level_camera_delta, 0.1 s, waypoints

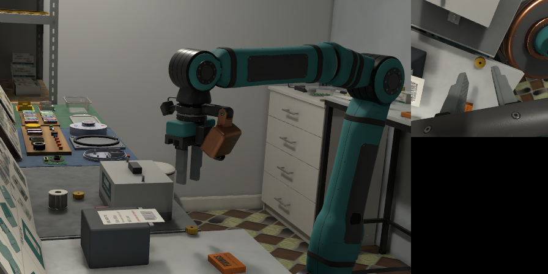R -15 346 1271, 0 100 0, 60 0 80, 36. Base. Camera 465, 1 20 98, 100 -6 0

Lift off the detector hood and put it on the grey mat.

R474480527501515500500 B500501500
